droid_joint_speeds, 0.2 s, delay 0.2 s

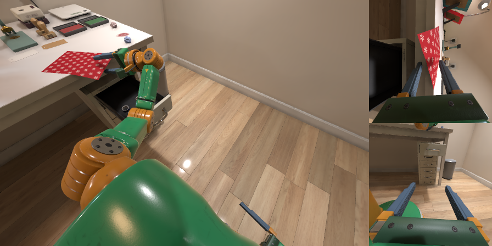R joints -23 31 -2 76 120 -83 57, 206 -101 482, 17 97 -14, 98 -18 -4, 80. L joints 40 30 18 78 -66 -95 -34, 278 584 745, -38 90 -23, -10 21 97, 44. Torso joints 471. Camera 108 45 1028, 44 35 -82, 62 -78 0

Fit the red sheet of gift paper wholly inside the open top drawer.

[0.00, 0.00, 0.00, 0.00, 0.00, 0.00, 0.00, 0.00, 0.00, 0.00, 0.00, 0.00, 0.00, 0.00, 0.00, 1.00, 0.000]
